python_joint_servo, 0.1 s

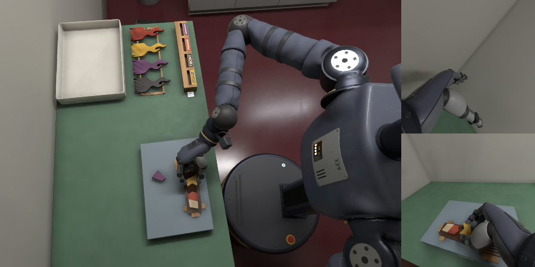R joints 66 42 -85 125 33 -48 104, 453 27 75, -9 67 -74, 99 13 0, 15, tips 15 25 124, 16 66 125, 6 45 62, -10 43 56, -22 42 51. L joints 28 31 9 143 7 -92 102, 509 341 348, 93 -30 -19, -32 -94 -8, 96, tips 15 12 123, 21 -106 124, 4 -106 125, -13 -107 122, -28 -104 102. Torso joints 636. Base. Camera 477 187 906, -6 -35 -93, -100 -1 7
right.servo_j([1.152, 0.739, -1.489, 2.185, 0.571, -0.832, 1.807])
right.gripper.move(0.015)
right.move_thumb(0.015, 0.025, 0.124)
right.move_index(0.016, 0.066, 0.125)
right.move_middle(0.006, 0.045, 0.062)
right.move_ring(-0.010, 0.043, 0.056)
right.move_little(-0.022, 0.042, 0.051)
left.servo_j([0.480, 0.546, 0.159, 2.504, 0.119, -1.607, 1.780])
left.gripper.move(0.096)
left.move_thumb(0.015, 0.012, 0.123)
left.move_index(0.021, -0.106, 0.124)
left.move_middle(0.004, -0.106, 0.125)
left.move_ring(-0.013, -0.107, 0.122)
left.move_little(-0.028, -0.104, 0.102)
torso.move(0.636)
base.move(0.000, 0.000, 0.000)

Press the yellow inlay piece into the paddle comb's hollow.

right.servo_j([1.152, 0.741, -1.488, 2.185, 0.571, -0.832, 1.808])
right.gripper.move(0.000)
right.move_thumb(0.017, 0.042, 0.120)
right.move_index(0.018, 0.050, 0.120)
right.move_middle(0.006, 0.045, 0.063)
right.move_little(-0.021, 0.041, 0.052)
left.servo_j([0.480, 0.546, 0.160, 2.504, 0.120, -1.606, 1.780])
